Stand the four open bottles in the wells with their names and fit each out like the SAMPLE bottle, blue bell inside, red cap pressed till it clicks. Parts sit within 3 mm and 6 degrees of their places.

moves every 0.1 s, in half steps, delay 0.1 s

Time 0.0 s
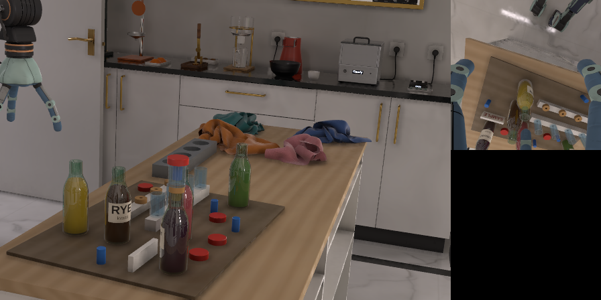C514 R395586619501600500548499588142t500418647i571541647m429541647e330492669

hold
R500494500
R502480500e500482500
R502462498e500462500
R505450497e500452500
R502448498500500500500e498452502
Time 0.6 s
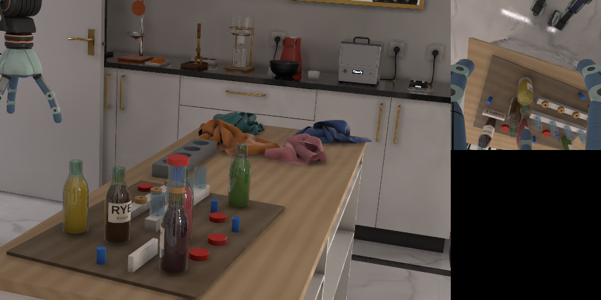C514 R395580619501600500548499588142t500418647i571541647m429541647e330489669

R500452500e498454502
R500458500e500454500
R502464498500500500500e502456498
R500466500e502454498
R498478502e505456495
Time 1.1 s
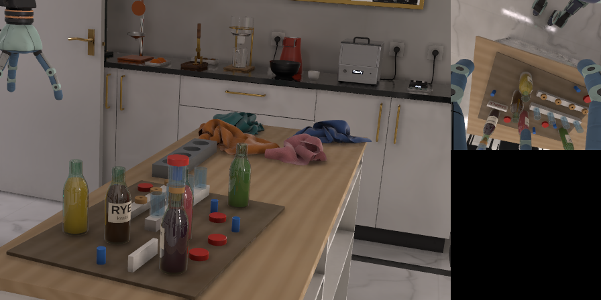C514 R395568619502600500548499588142t500418647i571541647m429541647e330476669

R496494501e505472495
R498504502502500502500
R495504503
hold
hold
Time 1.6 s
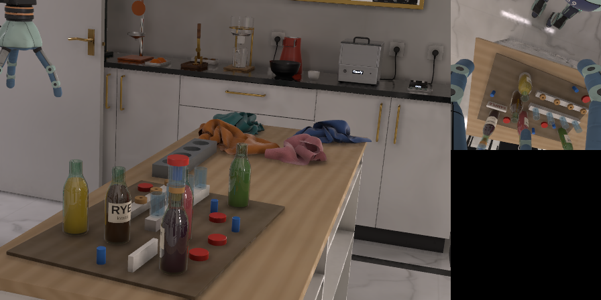C514 R394567619500600501548499588142t500418647i571541647m429541647e331470668

hold
B501502501
B502507503
B503512506
B504517508
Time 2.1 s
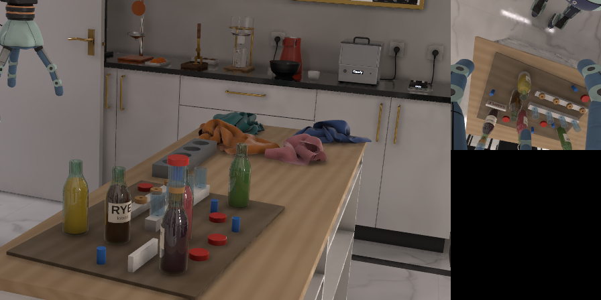C514 R396566620501600501548499588142t500418647i571541647m429541647e332470669

B506520510
B507524512
B507528514
B507531514
B508533516
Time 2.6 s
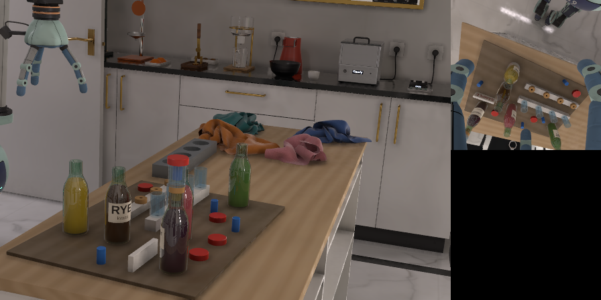C514 R407566633500600501544499590142t500418647i571541647m429541647e340470678

B509535517
B510536518
B510538518
B509537518
B509536517
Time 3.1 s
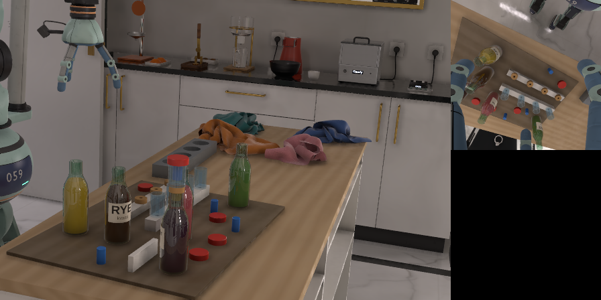C514 R424566654500600501538499593142t500418647i571541647m429541647e353470694

B509535517
B508534516
B508531515
B507528514
B506524512
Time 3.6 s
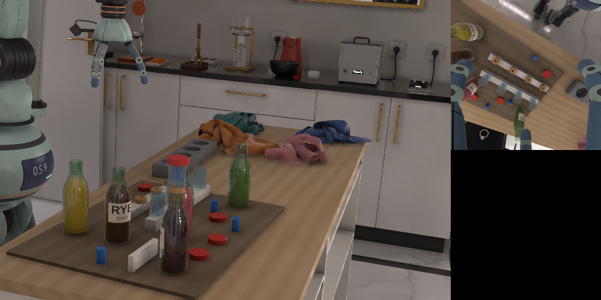C514 R437566675500600501532499595142t500418647i571541647m429541647e365470710

B506521510
B505517508
B503512506
B502507503
hold
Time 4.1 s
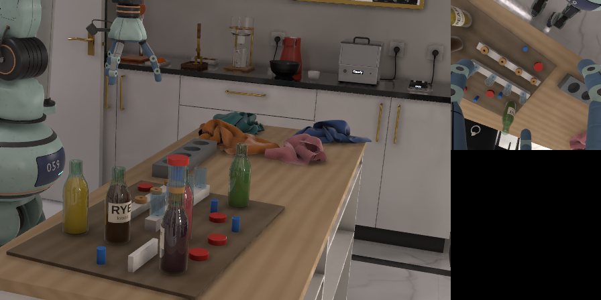C514 R444566685500600501529499596142t500418647i571541647m429541647e371470719

hold
hold
hold
hold
R495508483500504500500t500507500i494497500m506497500
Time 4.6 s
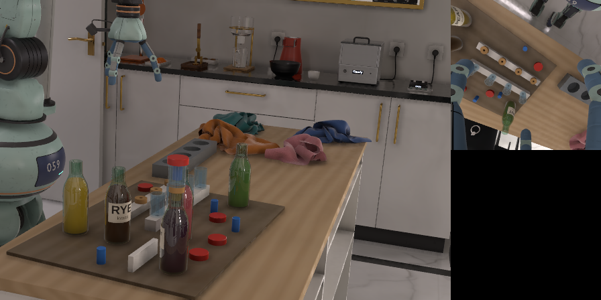C514 R444566685500600501529499596142t500418647i571541647m429541647e371470720

R491520462500510500500t500512500i490494500m510494500
R484530442500518500500t500511500i490494500m510494500
R480536427500522500500t500509499i491495499m509495499
R479542415500524502500t500506500i491495500m509495500
R476546406498526502500t500505500i490495500m510495500
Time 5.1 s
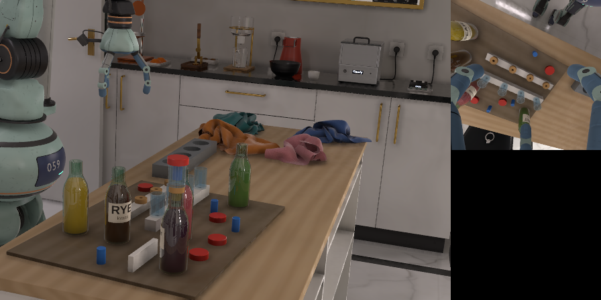C514 R440573671500600502542498591119t500432647i558534647m442534647e376471717

R474546404498528500500t500505500i490494500m510494500
R473548402498528500500t500507500i490494500m510494500
R475550402498528502500t500508500i490494500m510494500
R474550404496528501500t500508500i490494500m510494500
R474548404496528499500t500508500i496498500m504498500
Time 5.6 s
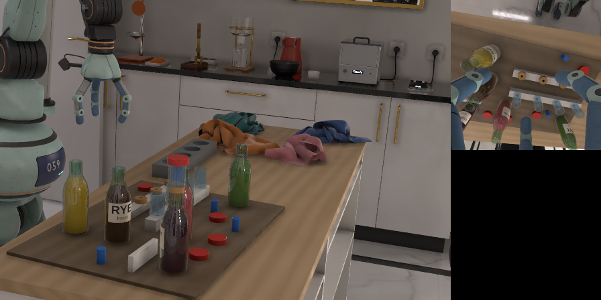C514 R433587645500600502564499577090t500442647i544525647m456525647e386475702

R476544406498526500500t500508500i496497500m504498500
R479542415498524502500t500509500m502499500
R482536430498520502500t500504500i499500500m501500500
R487526449498516500500t500507499i487493497m513492497
R490516466498510500500t500504500i499500500m501499500
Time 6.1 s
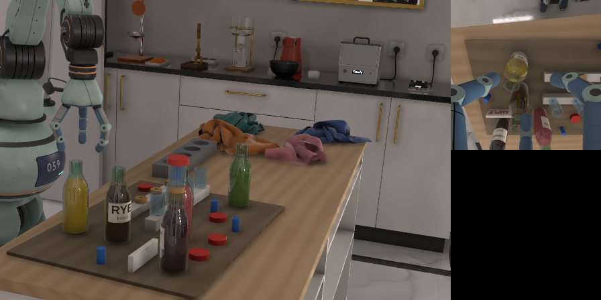C514 R427598623500600501579500561075t500453647i539522647m461523647e392483684

R497508485t500510499i489493498m511493498
R499502496498502500500t500501500i505503501m495503501
Rt500499500
hold
hold
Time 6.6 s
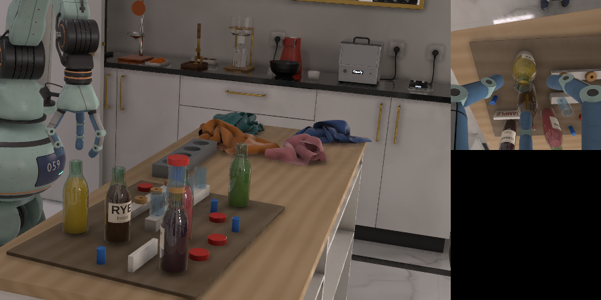C514 R426599619500600500581500558067t500457646i536521646m464521646e392485681

R499520496t500506500i495497500m505497500
R497538493t500512500i490494500m510494500
R499542496t500512500i490494500m510494500
R498534498t500512500i490494500m510494500
R500520500t500512500i490494500m510494500
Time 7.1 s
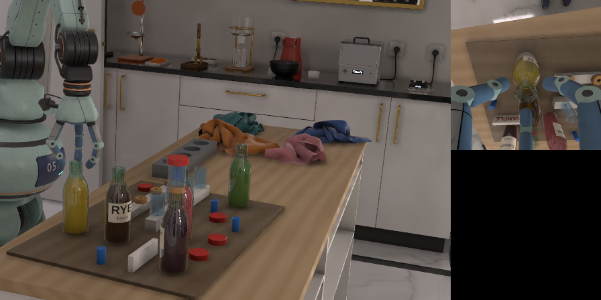C514 R426606618500600500581500558049t500468646i529517647m471516647e394487678

R500508500t500512500i490494500m510494500
R500502500t500503500i497499500m503499500
Rt500508497i488493495m512493495
Rt500518491i476486486m523487486
Rt500523488i472483482m528484482
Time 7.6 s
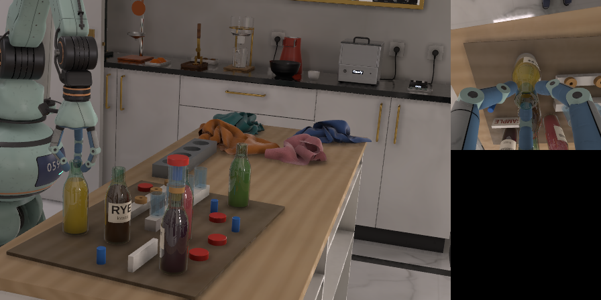C514 R426608618500600500581500558026t500479646i519511646m482510646e395488676

hold
Rt500522488i473484482
hold
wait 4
R500488502
R501480506
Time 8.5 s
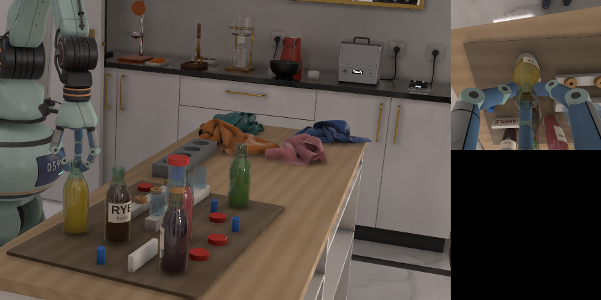C514 R426608618500600500581500558023t500480645i517511645m484509645e395488676

R507472518t500523488i472482480m527485482
R512468535t500525486i470481478m529484480
R520472558t500528484i467479474m532483476
R527482578t500529482i465479471m533481474
R532484591
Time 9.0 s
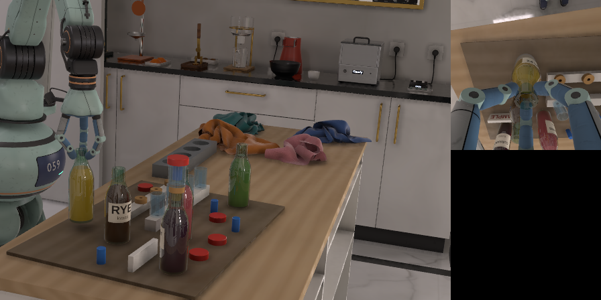C514 R428602626500600500581500558023t500481645i518510645m484510645e393484684

R534486595m531479474
R535486602i463481471
R537484602
R537484602
R535486600
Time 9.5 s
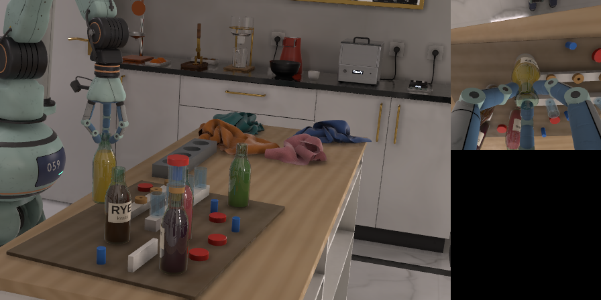C514 R438599653500600499581501558022t500481645i519509645m486511645e392477699

R537488602
R537490602i463482471m530478475
R537492602
R537494600
R537494600
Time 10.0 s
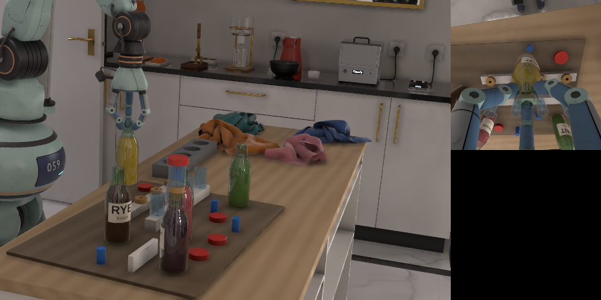C514 R448596680500600499581501558022t500481645i518509645m485510645e390475710

R535496602
R537496602
R537496602
R539496602
R539494600
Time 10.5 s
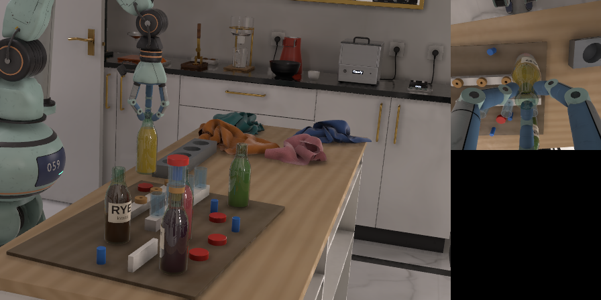C514 R457596708499600499581501558022t500481645i518509645m485510645e393475717

R539494602i463482470m530477474
R537496600
R533498587500500498500
R527500574
R519502552t501529482i464482471
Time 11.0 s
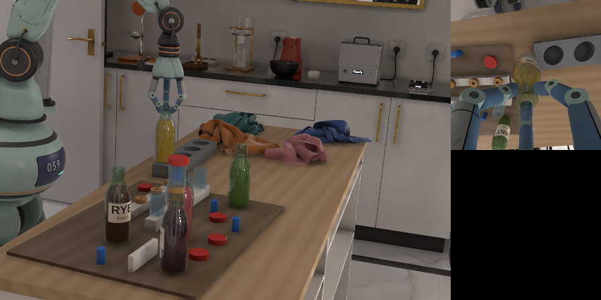C514 R467595735500600499581501558022t500481645i518510645m484510645e400477724

R512504535
R507502518
hold
hold
hold
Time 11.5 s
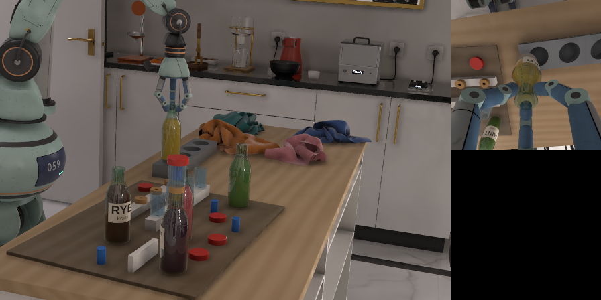C514 R470597743500600500581500558022t500481645i517510645m484509645e404479727

R501500508
R501500518
R502500523
R502500523
R500502522
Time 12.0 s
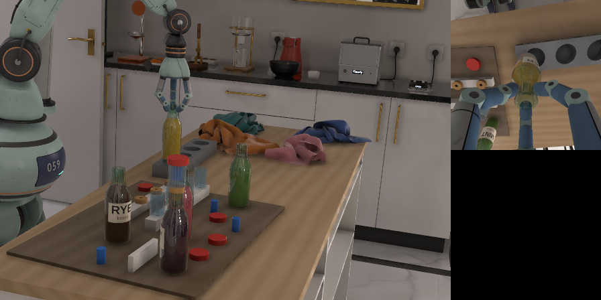C514 R470597746500600500581500558022t500481645i517510645m484509645e404479729

R500502522
R502500521
R501500518
R500504510
R500506502
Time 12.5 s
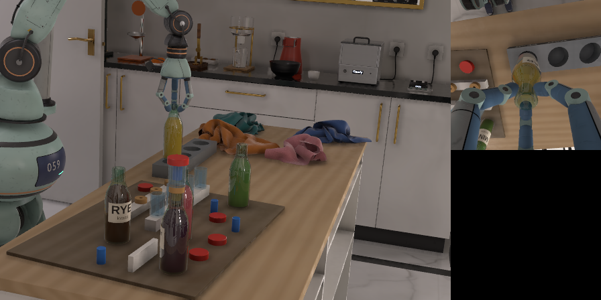C514 R470598752500600500581500558022t500481645i517510645m484509645e406480731

R500508500
R500510500
R500512500
R500512500
R500514500
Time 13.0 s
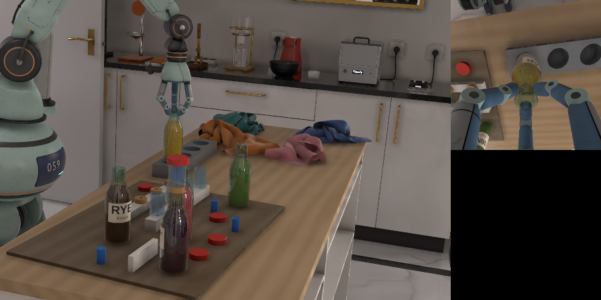C514 R470601753500600500581500558022t500481645i517510645m484509645e408482732

R498514500
R500514500
R500514500
R500514498
R500514498t501529482i465481472m532479473
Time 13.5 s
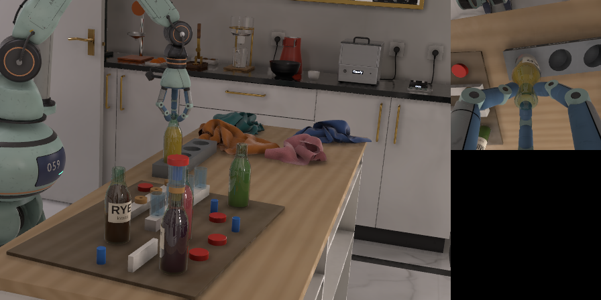C514 R470606753500600500581500558022t500481645i517510645m484509645e410483732

R500510500
R498506502
hold
hold
hold
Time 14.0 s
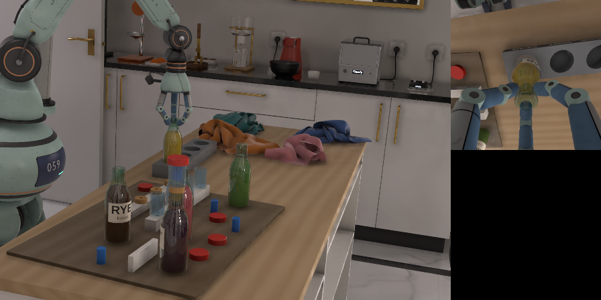C514 R470609752500600500581500558022t500481645i517510645m484510645e412484733

R500498500
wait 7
R500502500t501521489i473486483m524484484
R500504498t500506497i491495496m508495496
Rt500499500i501501500m499500500
R498502500t500497500i503502500m497501500
R500496500t500495500i504503500m495502500
R500486498t500480500i516510500m482510500
R503468492t500478501i519511501m479512501
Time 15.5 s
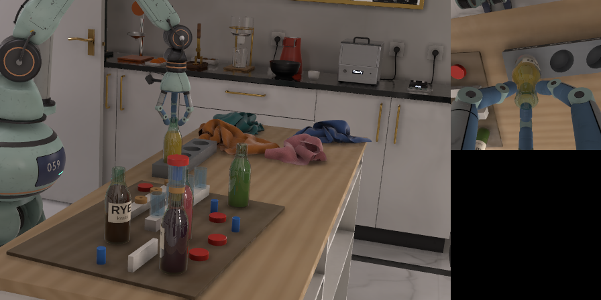C514 R470608752500600500581500558031t500476645i521512645m480512645e412484733

R509456485t500483501i515508501m484509501
R519460475
R529474461m498501500
R543488443
R551496428
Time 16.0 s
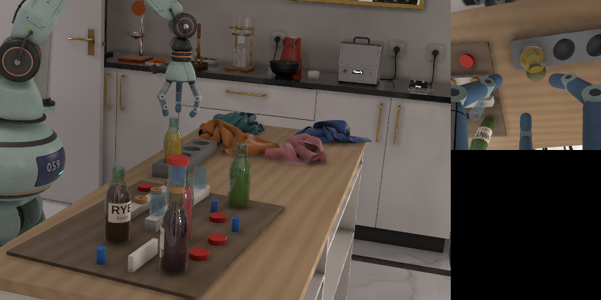C514 R476599745500600500581500558071t500456647i538522647m462522647e409482729

R557500419
R560500415
R562500416
R562500416498500500500
R560500413
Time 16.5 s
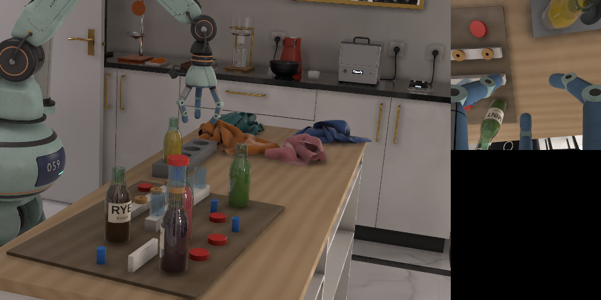C514 R492599723500600500581500558071t500456647i538522647m462522646e418487722

R562500414
R562500416
R562500414
R562500416
R557500419
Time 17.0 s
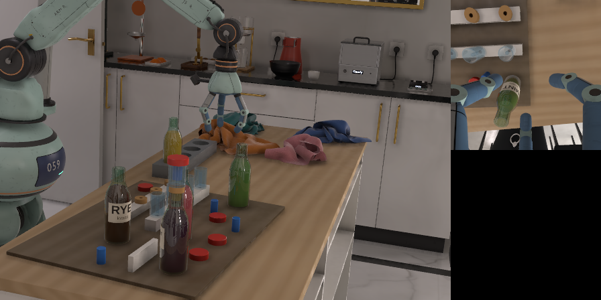C514 R509599699500600500581500558071t500456647i538522647m462522646e429498712

R551500428
R543502439
R530504457
R521504471
R510502488
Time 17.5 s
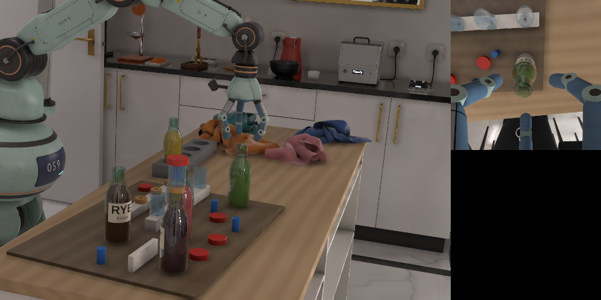C514 R520599683500600500581500558071t500456647i538522647m462522646e439511703

R503502496
R500500500500500500500
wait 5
R500502500
hold
hold
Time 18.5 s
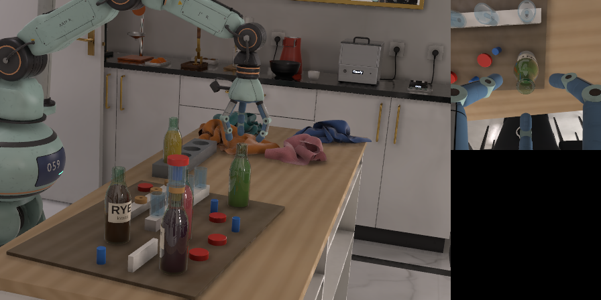C514 R521600682500600500581500558071t500456647i538522647m462522646e440513702

hold
R500518500t500512500i490494500m510494500
R500534500
R500538500t500512500i490494500m510494500
R500532500t500512500i489494500m511494500
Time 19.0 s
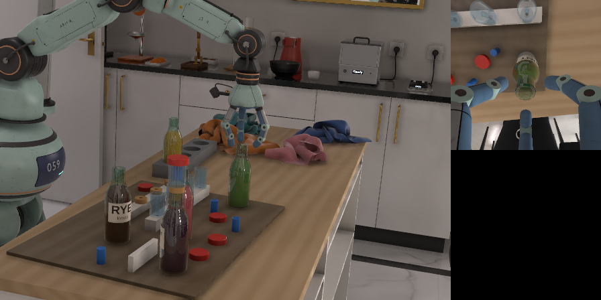C514 R521605682500600500581500558053t500467647i530517647m469518647e441514702

R500518500t500512500i489494500m510494500
R500508500t500512500i489494500m511494500
Rt500504498i495497498m505497498
Rt500512494i484491492m516491492
Rt500521488i474485482m526485483
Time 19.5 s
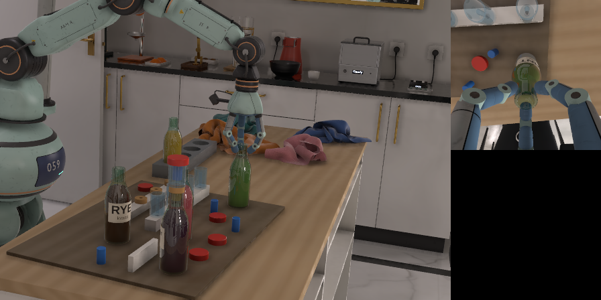C514 R521608682500600500581500558027t500479646i519511646m481511646e441516702

R500500500t500525486i470483478m529483479
Rt500522488i474485482m526485482
Rt500519490i476486485m523486485
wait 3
R498496498
hold
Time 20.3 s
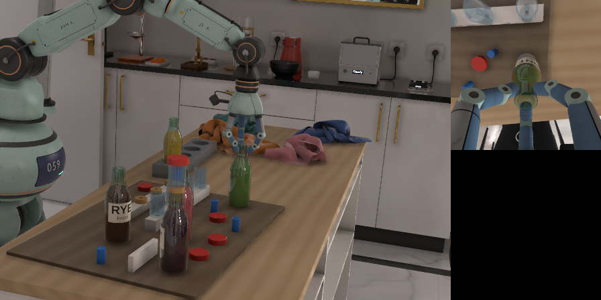C514 R521609682500600500581500558023t500481645i517510645m483510645e441516702

R500496500
hold
hold
R500490502
R497480506
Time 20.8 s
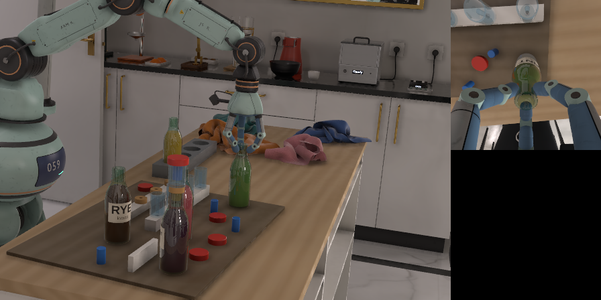C514 R521608681500600500581500558023t500481645i517510645m483510645e441516702

R495472519500496500500
R494468535500492500500
R487474559500488500500t500522488i473484481m526484482
R484482580500484500500t500525486i470482477m529482478
R477488593500482500500t500527483i467481473m532480474
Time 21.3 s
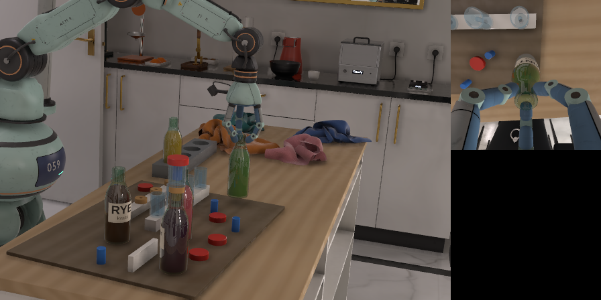C514 R519603689500600500578500563023t500481645i517510645m483510645e439510706

R474490601500480500500
R468488600502480500500
R466488600502480500500m531480475
R462488599502478500500
R460488599500478502500
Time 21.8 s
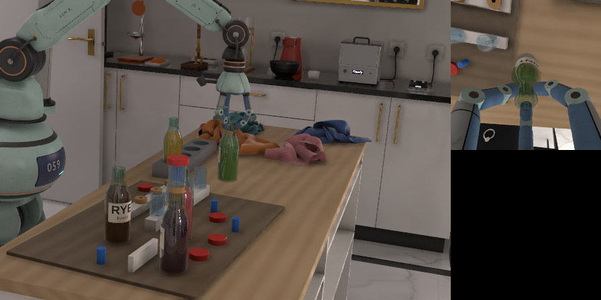C514 R512600716500600500565500576022t500481645i517509645m483510645e432500718

R456488596500480502500
R452488597502480500500
R449488594502478500500
R447488592502478500500
R445488590500480502500
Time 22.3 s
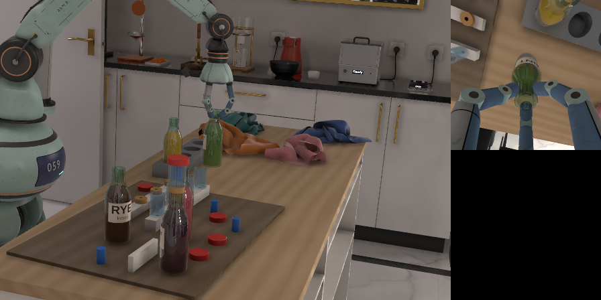C514 R500598742500600500548500588022t500481645i517509645m483510645e424493729

R444488587500480502500
R448490576502482500500
R455492561502484500500
R468498541502490500500
R479504527502494502500
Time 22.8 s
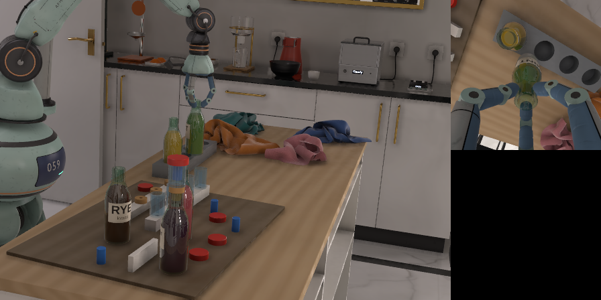C514 R485596764500600500532500595022t500481645i517509645m483510645e416487737

R490502512500496502500
R497498504500498500500
hold
hold
hold
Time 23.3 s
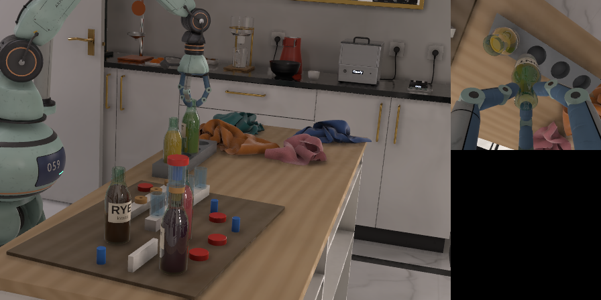C514 R483597768500600500529500596022t500481645i517509645m483510645e415487739

R500498500m531479475
R500500500
hold
hold
hold
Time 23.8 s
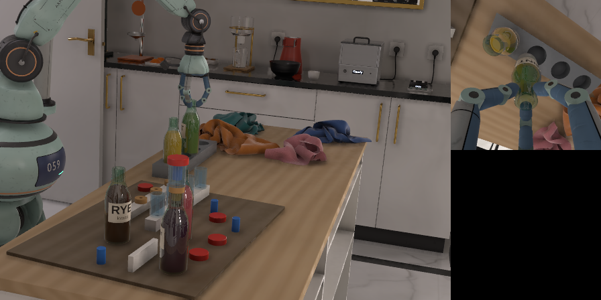C514 R483597768500600500529500596022t500481645i517509645m483510645e415487739

R493498507
R488500512
R487500514
R487500516
R485500516
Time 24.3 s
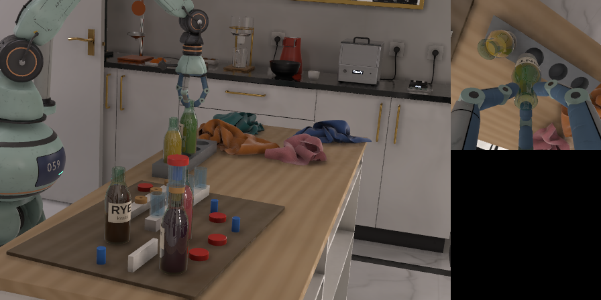C514 R481598770500600500529500596022t500481645i517509645m483510645e414487739

R485500514
R487498514
R490498512
R493502507
R498506502
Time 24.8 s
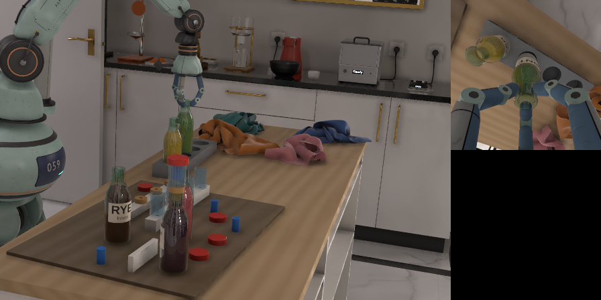C514 R477598774500600500529500596022t500481645i517509645m483510645e413486741

R500508500
R500510500
R500512500
R500514500
R498514500
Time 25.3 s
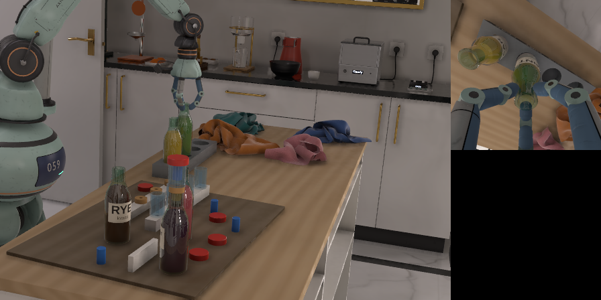C514 R477601774500600500529500596022t500481645i517509645m483510645e414487742

R498514500
R500514500m531478474
R500514498
R500514498
R500514500
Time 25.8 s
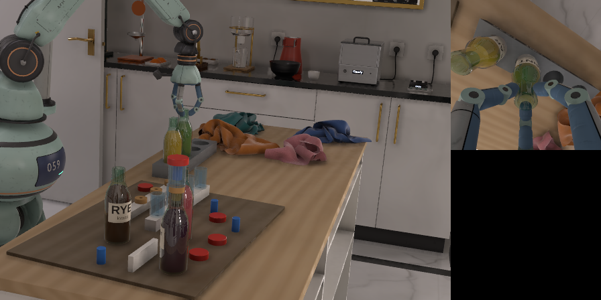C514 R477606774500600500529500596022t500481645i517510645m483509645e416489743

R500510502
R500504500
R500500500
hold
hold
R500498500
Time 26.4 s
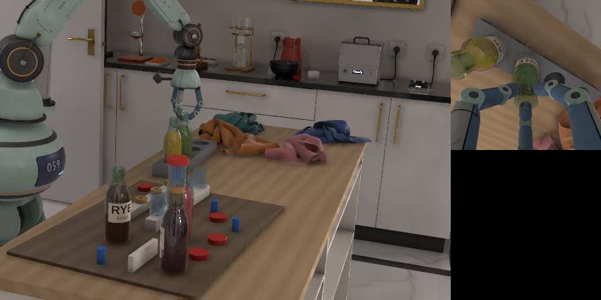C514 R477609774500600500529500596022t500481645i517510645m483509645e418490743

hold
hold
hold
Rt501527484i468480474m531479474
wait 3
Rt501526485i469481476m530480476
R500502500t500513494i484490491m516489491
R500504500500498500500t500499500i500500501m500500501
Rt500498500i502501500m498501500
R500502500500500500500t500496500i503502500m496502500
R500494498500502500500t500488500i510506500m489506500
R499484496t500475500i521513500m479513500
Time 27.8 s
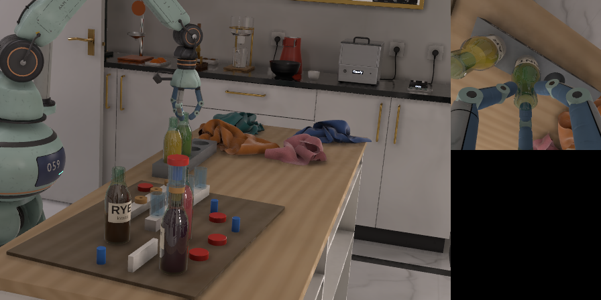C514 R477609774500600500528500596028t500478645i519511645m481511645e417490743

R497468491500502500500t500480501i518511501m483510501
R497456481500504500500t500488501i511507501
R494462464500506500500t500498501
R490476443500510502500
R488490421500514502500
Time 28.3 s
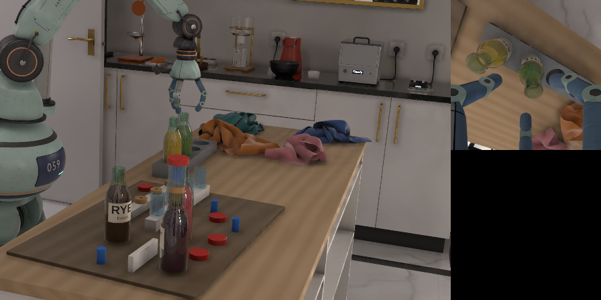C514 R476601770500600500531500595071t500456646i538522646m462522646e413486739

R486498406500518500500
R484500396500520500500
R483498391498520500500
R481500389498520500500
R481500391498520500500
